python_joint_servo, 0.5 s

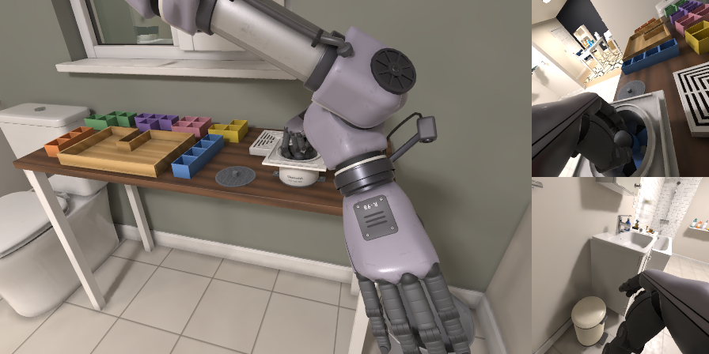R joints 38 -17 21 113 48 -52, 606 -69 133, 41 15 -90, 35 -94 0, 96, tips 15 -12 123, 26 105 124, 5 106 125, -16 106 122, -40 102 103. L joints 11 11 54 33 -98 -148, 302 330 67, 0 0 -100, 74 67 0, 23, tips 14 -26 124, 22 -64 125, 5 -65 126, -12 -43 56, -28 -40 50. Torso joints 774. Base. Camera 553 -344 427, -40 76 -51, 90 44 -3
right.servo_j([0.669, -0.298, 0.375, 1.972, 0.844, -0.910])
right.gripper.move(0.096)
right.move_thumb(0.015, -0.012, 0.123)
right.move_index(0.026, 0.105, 0.124)
right.move_middle(0.005, 0.106, 0.125)
right.move_ring(-0.016, 0.106, 0.122)
right.move_little(-0.040, 0.102, 0.103)
left.servo_j([0.201, 0.200, 0.948, 0.571, -1.707, -2.580])
left.gripper.move(0.023)
left.move_thumb(0.014, -0.026, 0.124)
left.move_index(0.022, -0.064, 0.125)
left.move_middle(0.005, -0.065, 0.126)
left.move_ring(-0.012, -0.043, 0.056)
left.move_little(-0.028, -0.040, 0.050)
torso.move(0.774)
base.move(0.000, 0.000, 0.000)

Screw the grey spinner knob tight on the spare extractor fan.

right.servo_j([0.669, -0.297, 0.378, 1.973, 0.844, -0.912])
left.servo_j([-0.127, 0.368, 1.322, 1.081, -1.177, -1.647])
left.gripper.move(0.032)
left.move_thumb(0.015, -0.024, 0.124)
left.move_index(0.023, -0.071, 0.125)
left.move_middle(0.005, -0.070, 0.125)
left.move_ring(-0.012, -0.041, 0.065)
left.move_little(-0.027, -0.038, 0.059)
